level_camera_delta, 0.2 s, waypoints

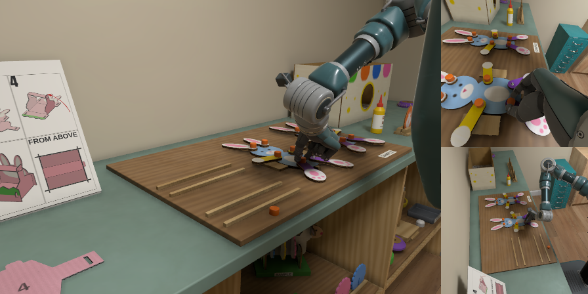R 205 269 796, -24 86 44, 88 0 48, 6, tips 15 32 124, 16 60 125, 7 45 64, -10 42 58, -21 41 52. Base. Camera 312, 0 30 95, 100 -1 0

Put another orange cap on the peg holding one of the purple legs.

R501501500500500500494t501506499i501495499r500499501l500499500 B500500500
